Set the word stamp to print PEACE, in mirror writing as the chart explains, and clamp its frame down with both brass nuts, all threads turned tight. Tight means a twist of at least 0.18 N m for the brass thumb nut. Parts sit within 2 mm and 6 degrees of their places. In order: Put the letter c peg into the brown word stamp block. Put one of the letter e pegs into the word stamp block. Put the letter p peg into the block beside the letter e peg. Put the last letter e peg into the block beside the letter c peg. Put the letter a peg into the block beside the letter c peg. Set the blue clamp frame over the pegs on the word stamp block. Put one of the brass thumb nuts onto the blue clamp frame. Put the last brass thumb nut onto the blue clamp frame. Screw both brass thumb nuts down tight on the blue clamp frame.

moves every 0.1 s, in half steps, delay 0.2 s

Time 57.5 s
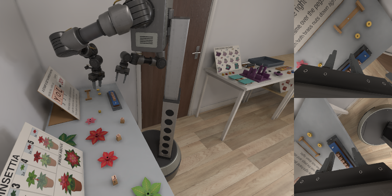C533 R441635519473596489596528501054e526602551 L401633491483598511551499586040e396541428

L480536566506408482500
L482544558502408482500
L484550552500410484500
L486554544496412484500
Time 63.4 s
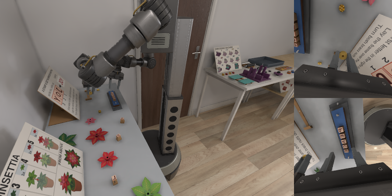C533 R433635489478596480590528535054e503602549 L394635470469594515418482445023e434567400

hold
hold
hold
hold
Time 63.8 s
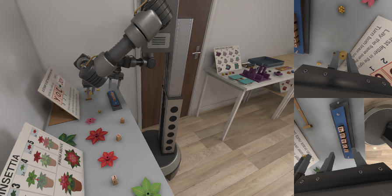C533 R433636490478596480590528535054e502602549 L394636470469594515419482445023e435567400

R475488521503498499486
R449476545507498498500
R423474569510496497500
R405482582511496500500
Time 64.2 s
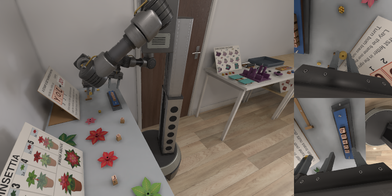C533 R430634492479596481589527536048e502602548 L394635470469594515419482445023e435567400

R396498589513496500500
R394512591514496503500
R395526593513494499500
R403540590513494494500
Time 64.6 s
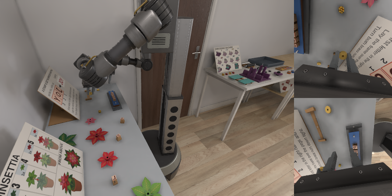C533 R412632507480597487588523540040e495602538 L394636470469594515419482445023e435567400

R409556584514494486500
R418568576513494481500
R439570561512496479500
R461564543510496480500
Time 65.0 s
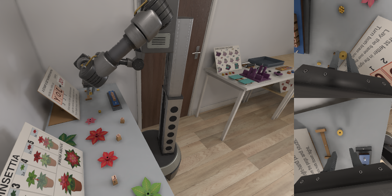C533 R393641524487599494588514546040e479601538 L394635470469594515419482445023e435567400

R479542527507498486500
R491522512
R497508503501500498500
R500502500
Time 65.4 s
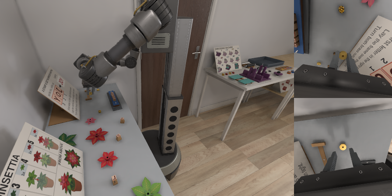C533 R386652532500600500588500548040e464598542 L394636470469594515419482445023e435567400

hold
hold
hold
R500526500
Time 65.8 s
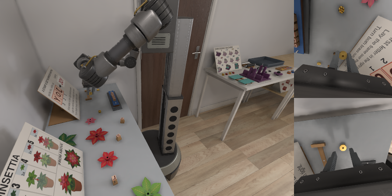C533 R386653532500600500588500548040e463597542 L394636470469594515419482445023e435567400

R500548500502500501500
R502556501
R500544500
R501526498
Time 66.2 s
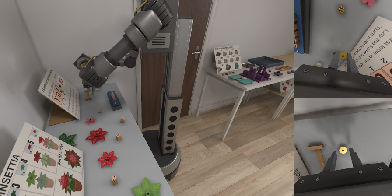C533 R386659532500600500588500548040e463597542 L394635470469594515419482445023e435567400

hold
hold
R500498500500500500460
R500500500
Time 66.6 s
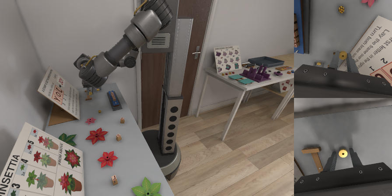C533 R386663532500600500588500548040e462597543 L394636470469594515419482445023e435567400

hold
hold
hold
hold
